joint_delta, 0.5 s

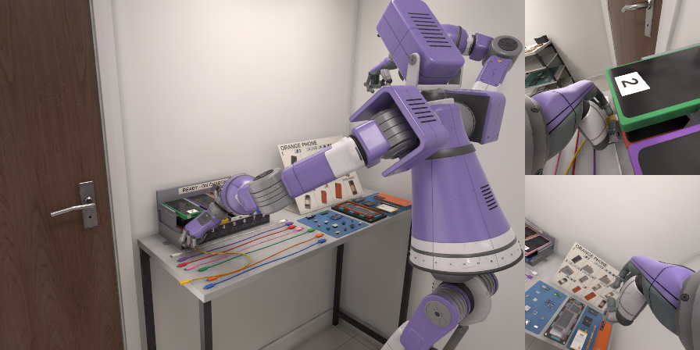R joints 17 126 27 114 112 -67 39, 400 -274 1331, 0 0 -100, 100 0 0, 11, tips 17 28 106, 17 66 108, 6 43 74, -10 40 66. L joints 63 48 -65 71 24 -77 134, 553 446 866, 38 2 -93, 9 -100 2, 4, tips 18 -34 107, 18 -60 108, 6 -45 63, -10 -44 56. Torso joints 505. Base. Camera -479 1000 1428, 74 -61 -27, -63 -77 1

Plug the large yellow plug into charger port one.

R499500500500500500500501t500500499i500500500m500500500r500500501 L469530496536503529478496t501491495i502508496m500500499r500500499 B500500500
